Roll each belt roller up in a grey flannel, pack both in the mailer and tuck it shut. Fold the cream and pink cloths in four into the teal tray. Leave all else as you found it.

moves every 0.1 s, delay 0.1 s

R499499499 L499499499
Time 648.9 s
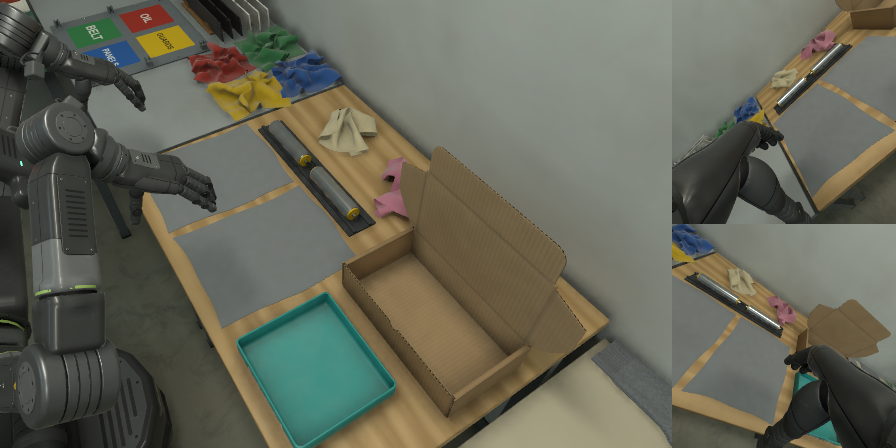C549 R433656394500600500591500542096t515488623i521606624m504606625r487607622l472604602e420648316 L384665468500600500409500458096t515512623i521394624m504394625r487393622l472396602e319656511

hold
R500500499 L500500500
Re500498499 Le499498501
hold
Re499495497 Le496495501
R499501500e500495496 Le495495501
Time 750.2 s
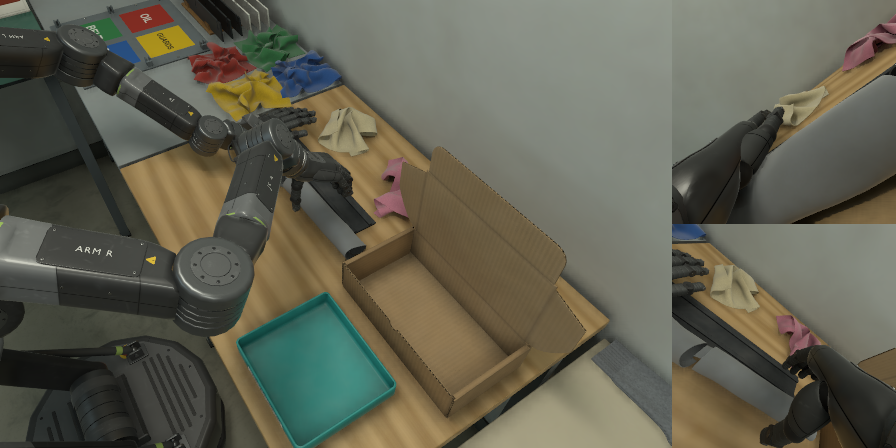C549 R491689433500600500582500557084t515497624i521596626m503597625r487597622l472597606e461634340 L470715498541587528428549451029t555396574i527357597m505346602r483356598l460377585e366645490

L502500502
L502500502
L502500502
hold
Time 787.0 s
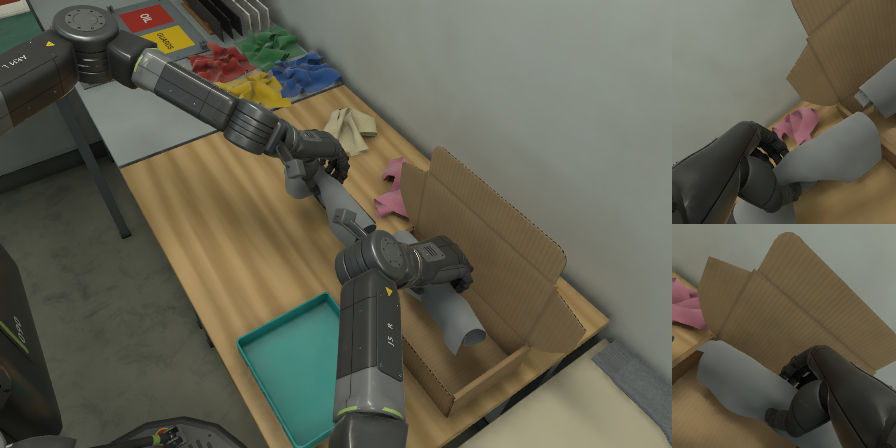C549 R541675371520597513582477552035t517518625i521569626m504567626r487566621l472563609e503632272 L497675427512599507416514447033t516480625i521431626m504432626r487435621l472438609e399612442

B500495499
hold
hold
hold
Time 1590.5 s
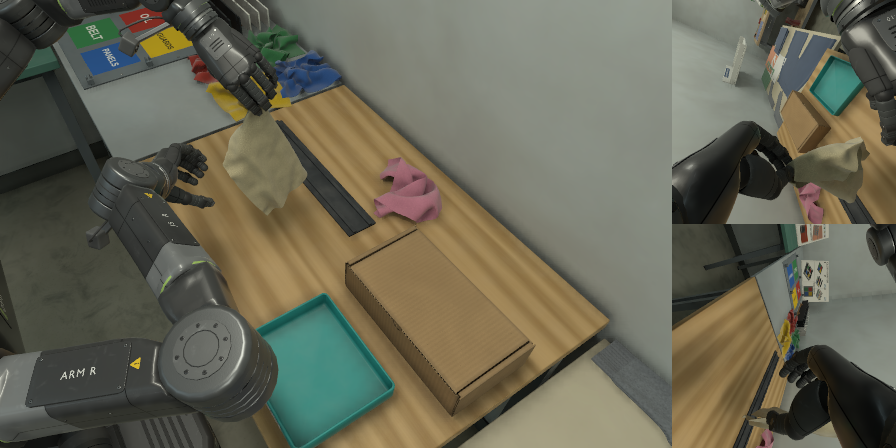C549 R441663410559570539448497585045t515519624i521578625m504579625r487578622l473579609e472623308 L466629429539590521447503584000t516456622i520442626m504443625r487448622l472447609e368609465

R502506498509499484500t501511498i499493499m500496499 L496482498
R502507499509499485500t500502500i500496500m500495500r500497500l500497500 L496483499
R503506499508499485500 L497485499
R504506500508499486500t500500501i500500501m500499500r500498500l500498500 L497485498
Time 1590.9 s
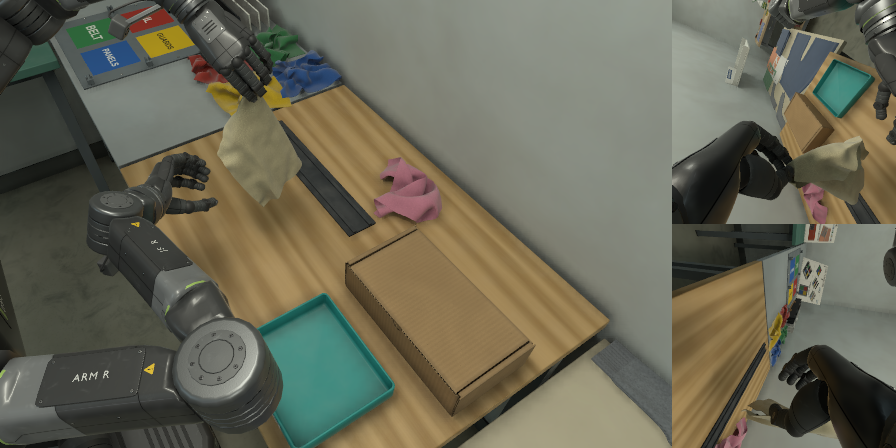C549 R443665410572550547446498584037t515522624i521574625m504574625r487574622l473577609e473630309 L465622429539590521447503584000t516456622i520442626m504443625r487448622l472447609e368606464

R505506500508500486500t500499500i500499500m500498500e502518501 L498485498e500491495
R506507500509500485500t500502500m500499500r500498500l500498500e501519501 L498485498
R506506501509500485500t500508498i500495499m500497499 L498486499
R506506501508500486500t500499500i500501500m501500500r500498500l500498500 L497487498
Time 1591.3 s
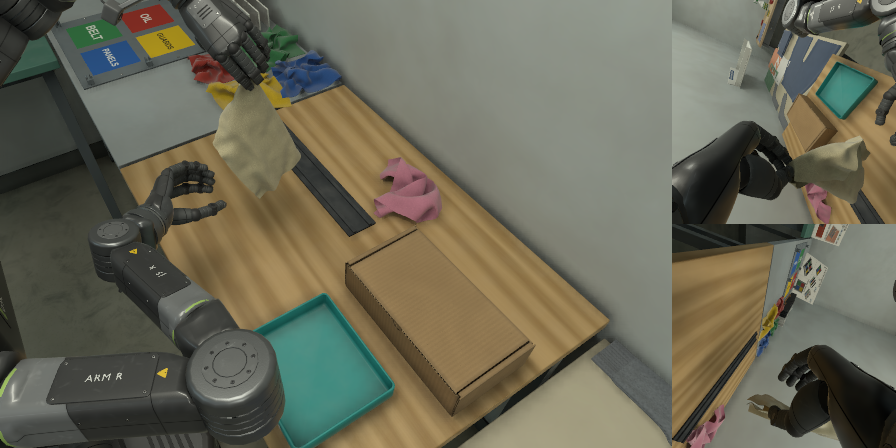C549 R446667410580529552446499584033t515524624i521572625m504573625r487572622l473575609e473638309 L464617428539590521447503584000t516456622i520442626m504443625r487448622l472447609e368603462

R506506501507500488500t500503500i500498500m500499500l500498500 L498488499
R505505500507500489500t500497502m500499501r500498500l500499500 L498489499
R504504500505500491500t500500501i500499500m499500500l500498500 L499491499
R503502500504500493500t501508498i500496499m500497499 L499493499
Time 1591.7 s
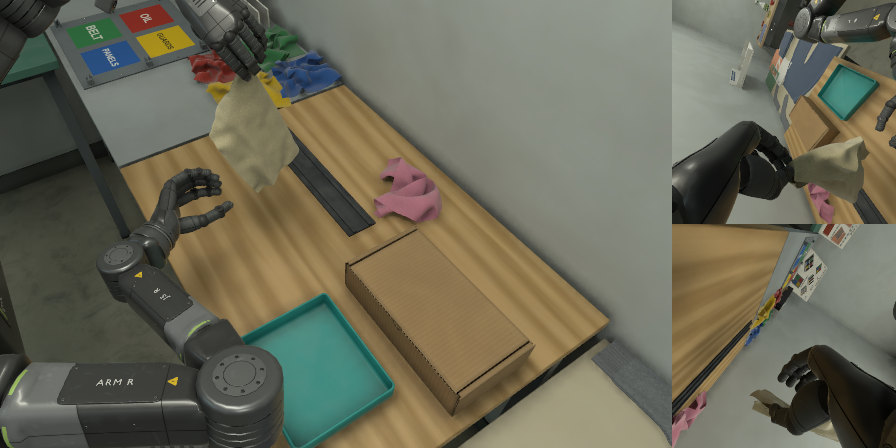C549 R449669411583511554445500584032t515524625i521570625m504572625r487570622l473573609e473646308 L464613428539590521447503585000t516456622i520442626m504443625r487448622l472447609e369601461

Rt500502499i500501500m500499500
Rt500498500i500500501m500498500
Ri500501501m500499501
hold
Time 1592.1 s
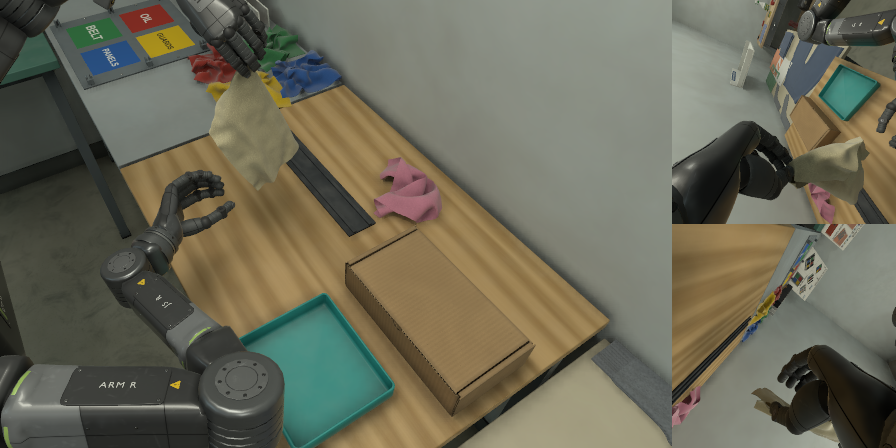C549 R449669411584507554445500584030t515525624i521570625m504570625r487570622l473572609e473648308 L464612428539590521447503584000t516456622i520442626m504443625r487448622l472447609e369601461

hold
R504499500501497499500t500502500i500498500r500499500l500499500
R509499500502493497500t500507499i500496499m500498499r500498500l500498500
R514500500503490496500t500502500i500499500m500499500
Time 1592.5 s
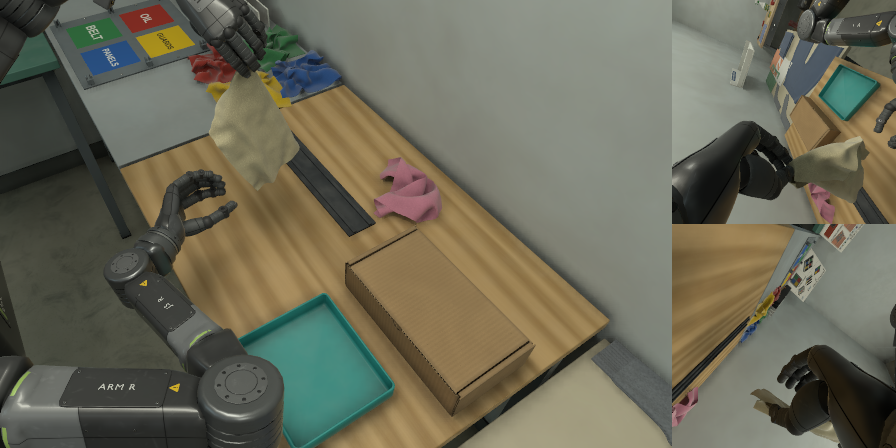C549 R451669412581505558442500581027t515526624i521568625m504569625r487569622l473571609e473647304 L464612428539590521447503584000t516456622i520442626m504443625r487448622l472447609e369601461

R515500500504489496500t500505499i500497499m500497499r500498500l500498500
R516500501504489496500t500499500i500501500m501500500
R515499503503491496500t500504500i500498500m500499500e498502481
R514499505503493496500t501507499i500496500m500499500e498503490
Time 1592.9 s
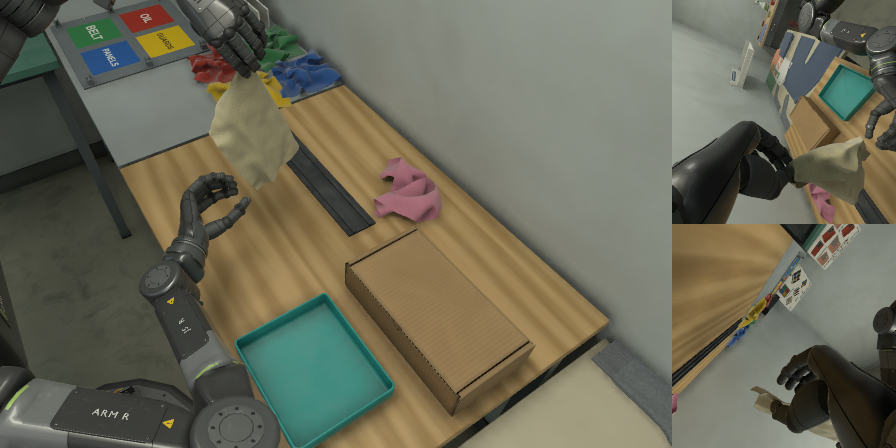C549 R457669413572497570430500572023t515529624i521567625m504567625r487567622l473569609e472649294 L464612428539590521447503584000t516456622i520442626m504443625r487448622l472447609e369601461

R512499507503495497500t501510497i500495499m500497499e498507496 L498498500
R510500509502497497500t500496500i500501500m500499500
R509500510502498497500t499492502i500503501
R507499509502498498500m500501501
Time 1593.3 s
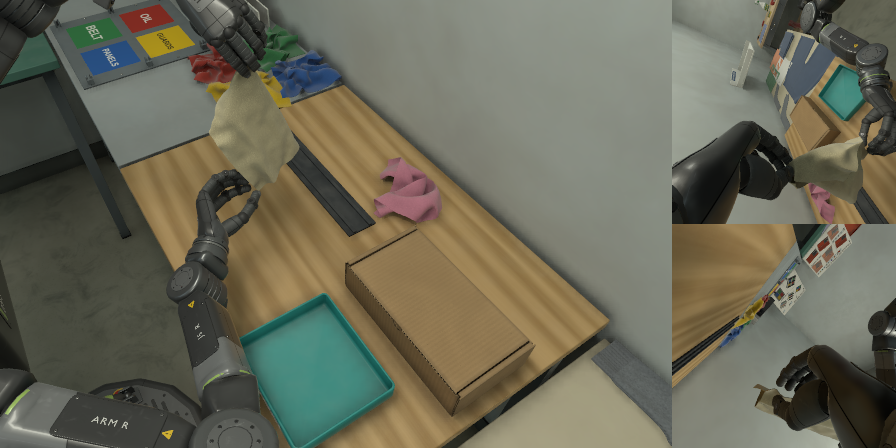C549 R462669416568491573427501568020t516531623i521565625m504566625r487567622l473569609e472652293 L464612428539590521447503584000t516456622i520442626m504443625r487448622l472447609e369601461

R504499507502498499500
R502498504
R500499501
hold
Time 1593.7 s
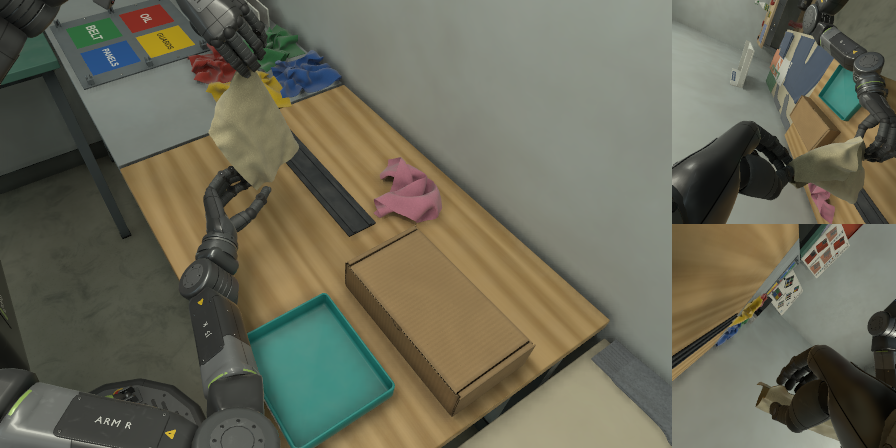C549 R464669418566490574425500567024t515527625i521566626m504566625r487567622l473569609e472653294 L464612428539590521447503584000t516456622i520442626m504443625r487448622l472447609e369601461

hold
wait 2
R499498501t500502500i500498500m500498500r500498500l500498500
Rt500506499i500497500m500499500r500496500l500496500
R500498501t500503500m500498500r500498500l500498500
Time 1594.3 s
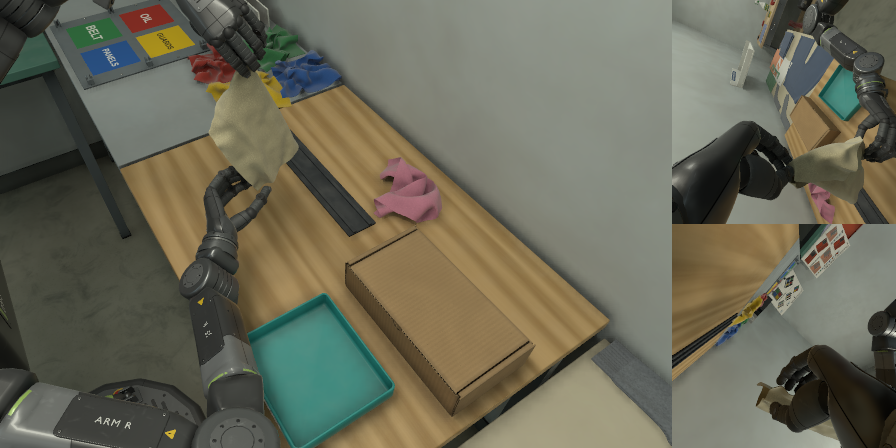C549 R464669419566490574426500567021t515529624i521565626m504565625r487565622l473567609e472653294 L464612428539590521447503584000t516456622i520442626m504443625r487448622l472447609e369601461

R500498501t500504499i500497499r500498500l500498500
Rt501511497i500494498m500496499r500496500l500496500
Rt500503500i500497500m500495500
Rt501505498i500497499m500498499
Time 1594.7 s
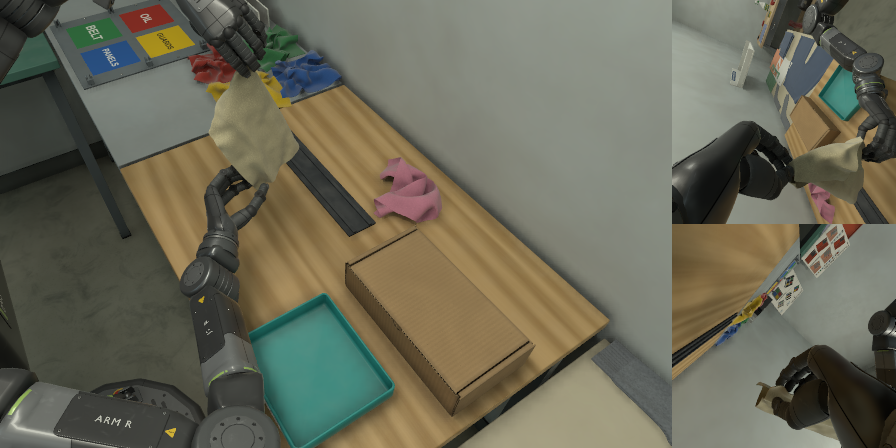C549 R464668419566490574426500567008t516538623i521559624m504562625r487561622l473563609e472653294 L464612428539590521447503584000t516456622i520442626m504443625r487448622l472447609e369601461

Rt499496502i500502501m500499501
Rt500501500i500499500m500499500r500496500l500496500
Rt501509497i500495499m500497499r500496500l500496500
Rt500501500i500500501m500499500r500499500l500499500
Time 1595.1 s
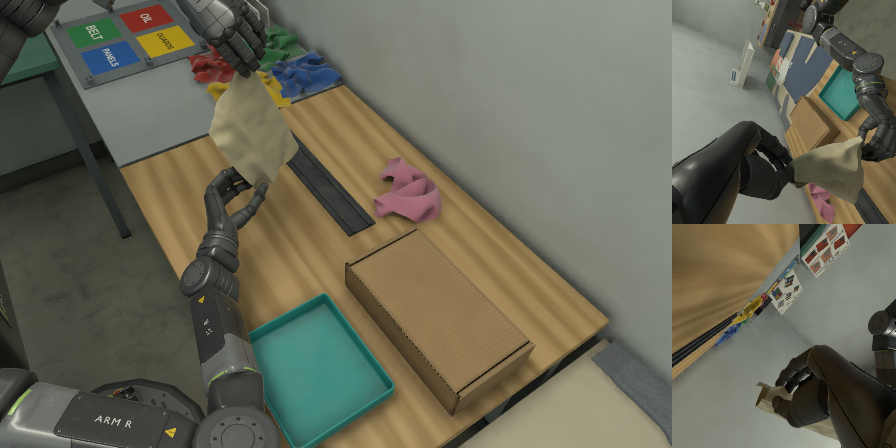C549 R464668419566490574426500567006t516538623i521558625m504560625r487558622l472560610e472653294 L464612428539590521447503584000t516456622i520442626m504443625r487448622l472447609e369601461

Rt499496502i500501501r500503500l500503500
Rr500499500l500499500
Rt500505498i500495498m500497499r500495500l500495500
Rt502517494i499490497m500494498
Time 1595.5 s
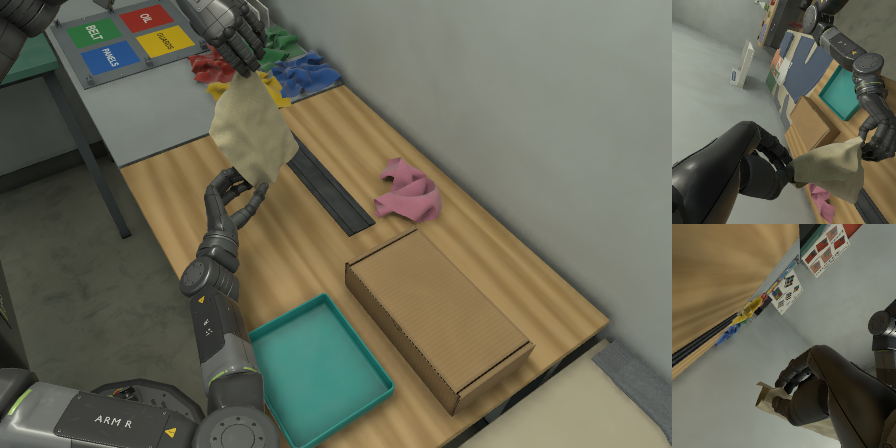C549 R464668419566490574426500567008t515536624i521558625m504559625r487557622l472559610e472653294 L464612428539590521447503584000t516456622i520442626m504443625r487448622l472447609e369601461

Rt500502500i500499500m500499500r500499500l500499500
Rt501506498i500498499m500500499r500499500l500499500
Rt502518492i500491496m500497498
Rt504528486i499485494m500493497
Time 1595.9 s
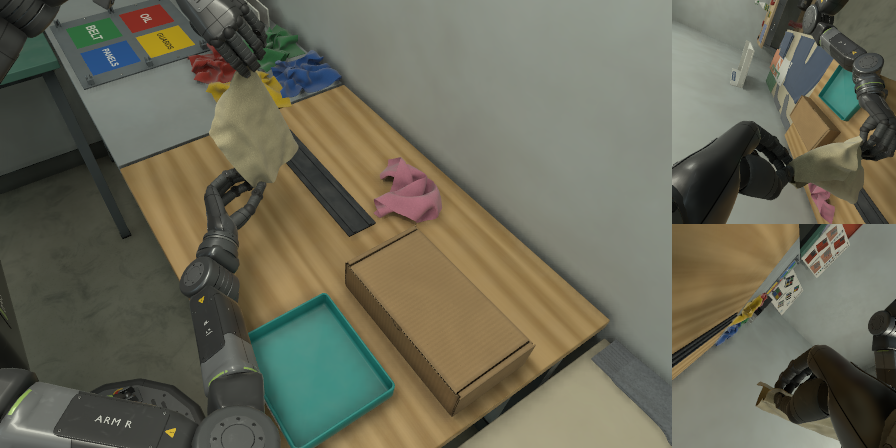C549 R464668419566490574426500567000t515542622i521557625m504557624r487554622l472556610e472653294 L464612428539590521447503584000t516456622i520442626m504443625r487448622l472447609e369601461

Rt504526487
hold
Rt504526487i499483493r500499500l500499500
Rm501493498
Rr500498500
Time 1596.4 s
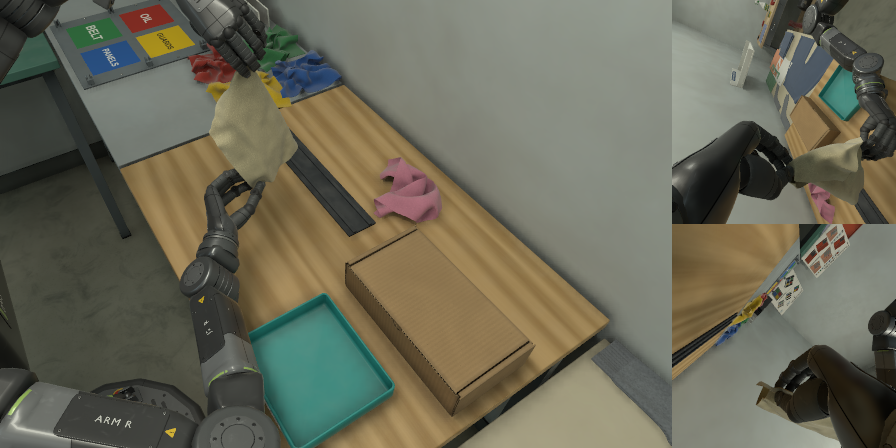C549 R464668419566490574426500567000t515543623i521557625m504556624r487553622l472555610e472653294 L464612428539590521447503584000t516456622i520442626m504443625r487448622l472447609e369601461

Rt504526486m501493497l500499500
Ri499482493m500493497
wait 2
Rt504527486m501493497l500499500
hold
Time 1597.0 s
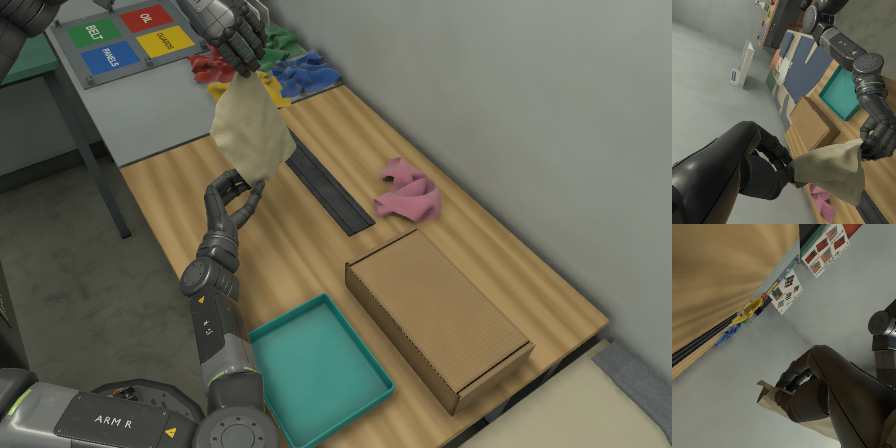C549 R464668419566490574426500567000t515543623i519557626m504555624r487552622l472554610e472653294 L464612428539590521447503584000t516456622i520442626m504443625r487448622l472447609e369601461

Ri501481492r500499500
hold
hold
hold
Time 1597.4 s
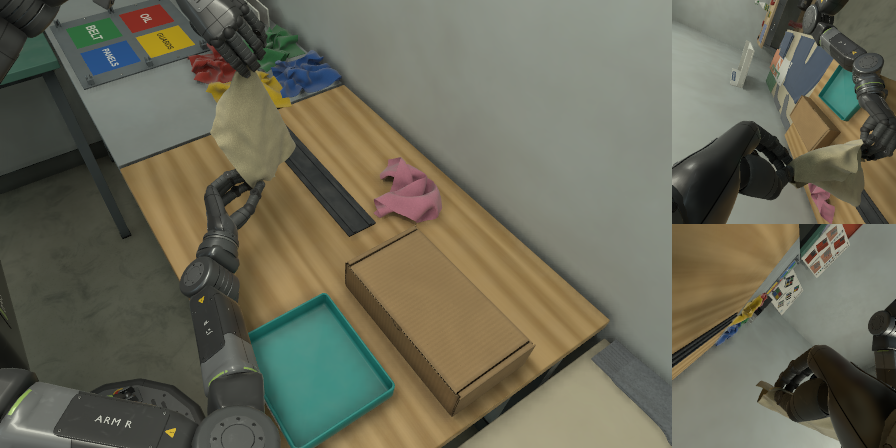C549 R464668419566490574426500567000t515544622i522557626m505555624r487551622l472553610e472653294 L464612428539590521447503584000t516456622i520442626m504443625r487448622l472447609e369601461

hold
hold
hold
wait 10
R500496497498501501500t504523488i498483493 L496500502499500501500t503478489i500518493
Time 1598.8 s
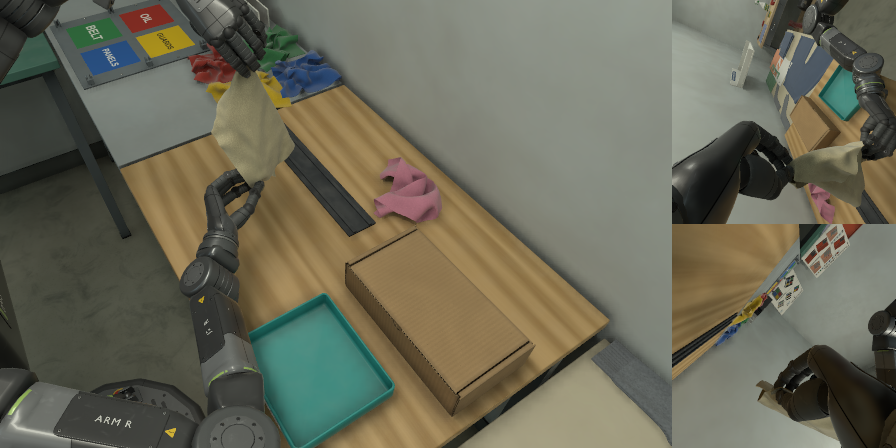C549 R464668419566490574426500567000t514545622i522556626m504555624r487551622l472553610e472653294 L464612428539590521447503584000t516456622i520442626m504443625r487448622l472447609e369601461

R500494493496501503500t504521490i498485493m500494497 L492501504499500502500t502480491i500516494m500507497
R501491489494501505500t504519491i498486494 L489502506498500502500t502482492i499515494
R500490487493502507500t504518492m500495498 L487503507498500503500t501483493
R501488487492502508500t504516493i499487495 L486503508498500503500t501484493i499514495r500501500
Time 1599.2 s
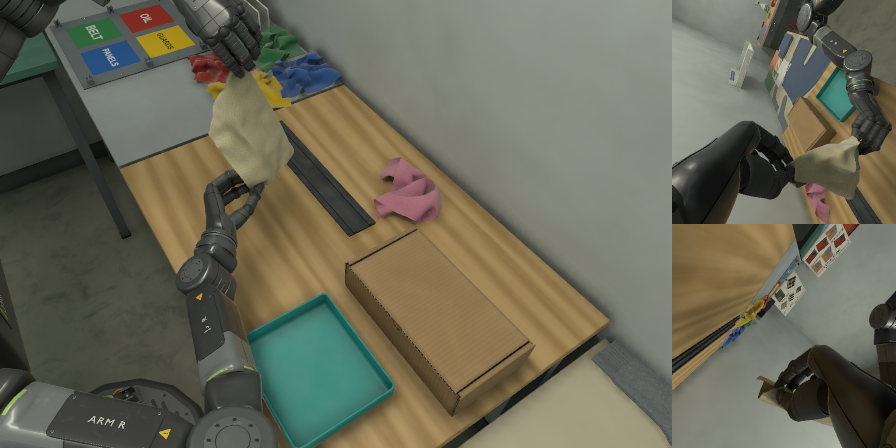C549 R465666415568500573427500568000t514545622i521557626m504555624r487551622l472553610e472645291 L460613430536591519446503584000t516456622i520442626m504443625r487448622l472447609e366602463

R500488488492502508500 L486503507498500503500m501506498
R500488489492502508500t504515493 L486504507498500503500t501485494i500513495e491502506
R499489489491501508500m500496498 L486505506498500504500l500501500e491501505
R499489489491501508500i499488495 L486505506498500504500
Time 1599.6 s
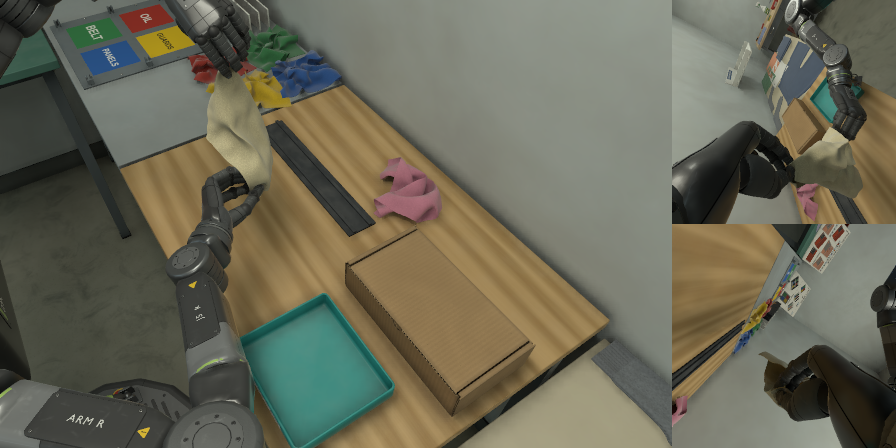C549 R465662410569516571428500570000t514545622i521557626m504555625r487551622l472553610e471632287 L455615433532593517446503584000t517457623i521442626m505443626r487449622l472447609e363604465

R499488489491502509500t503515494 L486506505498500504500m500506497
R499488489491502509500 L486507505497499503500
R498488489491501509500t503514494 L485507505497499503500
R498488490490501510500 L485507505498499504500
